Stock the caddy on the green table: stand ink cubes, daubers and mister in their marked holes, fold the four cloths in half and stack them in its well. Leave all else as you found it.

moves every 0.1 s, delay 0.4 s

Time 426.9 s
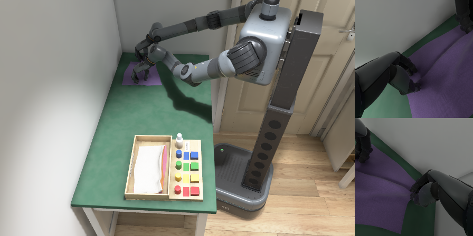C546 R452753624501600500400501502000t517546621i525558624m506557624r487553621e560679608 L453756579498600500600502506031t517477624i526429625m506430624r485429621e524693503

hold
L500501500
L500502500
L500503500
L500504500
L500505500t501499500
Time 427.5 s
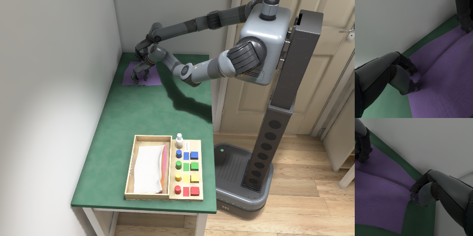C546 R452753624501600500400501502000t517546621i525558624m506557624r487553621e560679608 L453756579498600500600502506031t517477624i526429625m506430624r485429621e524693503

hold
hold
hold
Lt502499500i500501499
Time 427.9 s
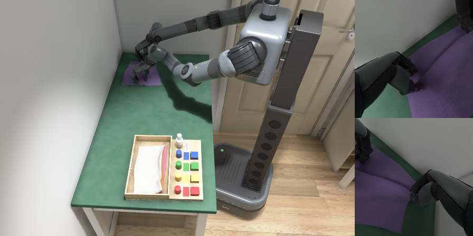C546 R452752624501600500400501502000t517546621i525558624m506557624r487553621e560679608 L453757579498600500600502506031t516477624i526429625m506430624r485429621e524693503

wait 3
L500502500
hold
L500500500t502499500
L500497500
L500494500
L500492500t500498500m500501500r500501500
